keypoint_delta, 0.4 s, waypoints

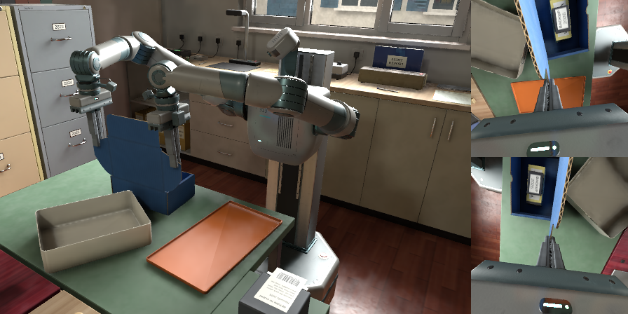R -445 459 1149, 2 100 2, -47 3 -88, 2. L -166 460 1000, 9 100 -2, 52 -3 85, 2. Base. Camera 1401, 1 40 92, 100 -3 0

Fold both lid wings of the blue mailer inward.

R510499514500500492496500506 L505500514496499504511499507 B499500500
